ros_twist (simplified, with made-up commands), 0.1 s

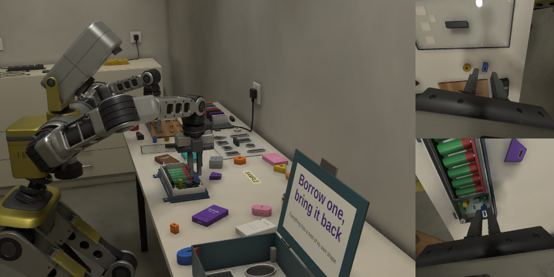R 459 -114 873, 0 0 -100, 96 26 0, 13. L 276 412 861, 0 0 -100, -100 7 0, 28. Base. Camera 516 -1533 1430, -1 95 -30, 100 0 -3

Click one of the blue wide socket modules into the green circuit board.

right_twist: {linear: {x: -0.003, y: -0.003, z: -0.040}, angular: {x: 0.00, y: 0.00, z: 0.00}}
right_gripper: {position: 0.000}
left_twist: {linear: {x: 0.000, y: 0.000, z: 0.000}, angular: {x: 0.00, y: 0.00, z: 0.00}}
left_gripper: {position: 0.028}
cmd_vel: {linear: {x: 0.000, y: 0.000}, angular: {z: 0.00}}
